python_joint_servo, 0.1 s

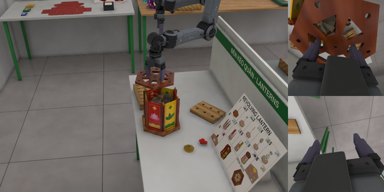R joints -23 17 -15 121 67 -100 -46, 260 -293 268, 0 0 -100, 0 -100 0, 94. L joints 3 -1 32 98 -14 -100 29, 397 433 271, 0 0 -100, 74 -68 0, 81. Torso joints 745. Base. Camera 598 1887 1080, -8 -84 -54, -99 10 -2
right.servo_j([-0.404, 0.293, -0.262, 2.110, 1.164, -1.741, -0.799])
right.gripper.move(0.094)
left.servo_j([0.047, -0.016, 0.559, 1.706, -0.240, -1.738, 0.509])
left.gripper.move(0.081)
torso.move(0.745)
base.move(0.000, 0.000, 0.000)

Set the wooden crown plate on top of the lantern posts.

right.servo_j([-0.403, 0.294, -0.263, 2.109, 1.164, -1.742, -0.798])
left.servo_j([0.068, 0.012, 0.660, 1.673, -0.206, -1.733, 0.496])
left.gripper.move(0.075)
